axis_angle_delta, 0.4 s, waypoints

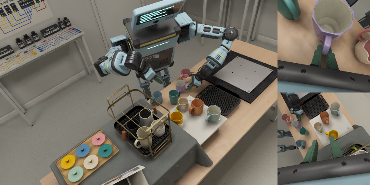R 564 -156 506, -1 55 -83, 100 3 0, 31. L 275 177 47, -28 -50 -82, -87 50 0, 12. Base. Camera 1352 -413 1237, -71 12 -69, 32 93 -16

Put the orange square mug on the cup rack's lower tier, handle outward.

right position: 0.7 11.1 -9.5; rotation: -0.83 -0.07 0.55 12.0; gripper: 3.4
left position: 4.9 3.8 7.9; rotation: -0.87 -0.38 -0.32 0.2; gripper: 0.0
base: 0.0 0.0 0.0
